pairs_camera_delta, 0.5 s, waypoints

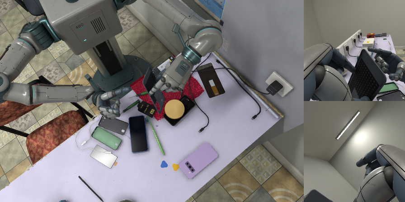R -101 -2 788, 86 -19 -47, -22 70 -68, 59, tips 15 -6 122, 15 100 120, 6 37 87, -8 31 79, -18 32 70. L 12 -53 771, -54 34 77, 35 -74 57, 28, tips 16 -14 122, 15 -81 123, 7 -32 70, -8 -29 64, -18 -31 57. Camera 971, -11 -33 -94

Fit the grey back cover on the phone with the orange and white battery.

R: position x=+12 y=-4 z=-2 rotation rx=+2.9 ry=+6.4 rz=-0.5 grip=-1 thumb thumb_x=+0 thumb_y=+1 thumb_z=+0 index index_x=+0 index_y=+0 index_z=+0 middle middle_x=+0 middle_y=+0 middle_z=+0 ring ring_x=+0 ring_y=+0 ring_z=-1 little little_x=+0 little_y=+0 little_z=+0 | L: position x=-44 y=+17 z=-45 rotation rx=+1.5 ry=-11.5 rz=+5.2 grip=-15 thumb thumb_x=+1 thumb_y=-14 thumb_z=-2 index index_x=+1 index_y=+14 index_z=+0 middle middle_x=+0 middle_y=+0 middle_z=+0 ring ring_x=-1 ring_y=+0 ring_z=+0 little little_x=+1 little_y=+0 little_z=+0
